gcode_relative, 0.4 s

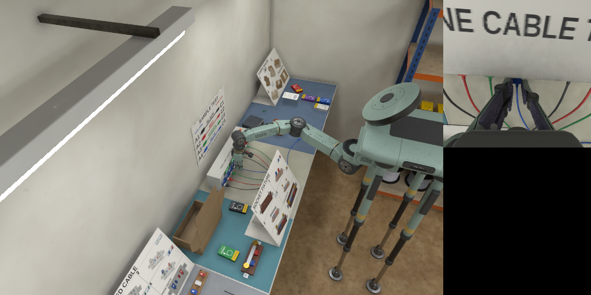R 835 119 54, 0 1 -100, 8 -100 -1, 15. Base. Camera 287 1304 1517, 35 -62 -70, -90 -42 -8

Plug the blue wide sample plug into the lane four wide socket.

G91 G1 X0.9 Y2.2 Z-0.1 A-0.2 B-0.2 C-1.7 S0.5
